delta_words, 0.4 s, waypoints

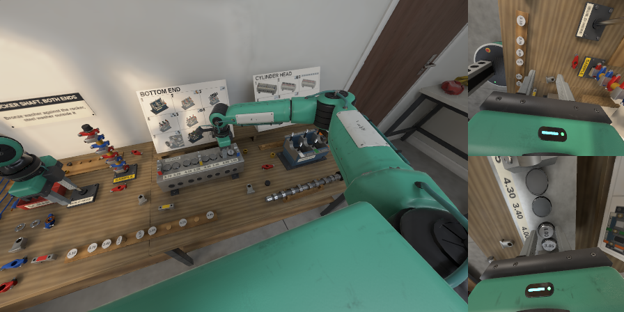R -50 555 504, 0 100 0, -31 0 95, 38. L -524 451 232, 0 100 0, -30 0 95, 45. Base. Camera 1478, 0 76 65, 100 0 0

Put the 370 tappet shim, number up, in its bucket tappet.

R right 17 up 55 near 5 tipaway 0 L down 57 near 41 B500500500
